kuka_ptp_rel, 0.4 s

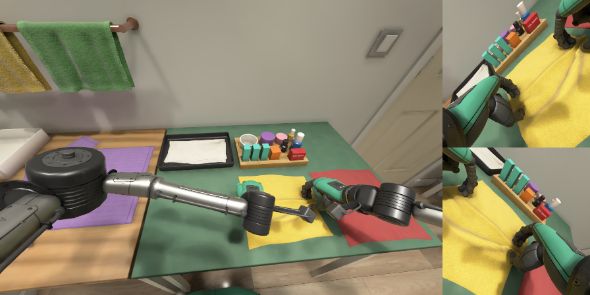R joints 81 101 -107 133 35 -34 52, 371 -327 794, 1 1 -100, 99 14 1, 22, tips 16 35 121, 23 75 125, 6 70 123, -10 40 62, -21 40 56. L joints 80 7 -103 107 30 -85 97, 376 -130 794, 2 0 -100, -98 21 -2, 34, tips 15 -26 123, 23 -74 125, 6 -75 125, -10 -41 64, -22 -39 59. Torso joints 228. Base. Head -5 36. Camera 149 -7 1282, 71 -7 -70, -9 -100 1

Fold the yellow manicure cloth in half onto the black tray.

R: PTP_REL {A1 -0.03, A2 -0.15, A3 -0.13, A4 -0.09, A5 -0.28, A6 0.04, A7 0.26}
R: GRIP(25.9)
R: SET_thumb({thumb_x -0.5, thumb_y -6.2, thumb_z 2.7})
R: SET_index({index_x 0.6, index_y 1.5, index_z 0.6})
R: SET_middle({middle_x 0.0, middle_y 0.5, middle_z 1.1})
R: SET_ring({ring_x 0.1, ring_y -0.1, ring_z -2.6})
R: SET_little({little_x -0.4, little_y -0.1, little_z -1.8})
L: PTP_REL {A1 0.08, A2 -0.05, A3 0.13, A4 -0.03, A5 0.34, A6 -0.17, A7 -0.22}
L: GRIP(55.8)
L: SET_thumb({thumb_x 0.7, thumb_y 6.8, thumb_z 0.1})
L: SET_index({index_x 1.0, index_y -2.3, index_z -0.7})
L: SET_middle({middle_x 0.0, middle_y -2.0, middle_z -0.5})
L: SET_ring({ring_x 0.1, ring_y 0.8, ring_z 1.8})
L: SET_little({little_x -0.1, little_y 1.2, little_z 0.9})
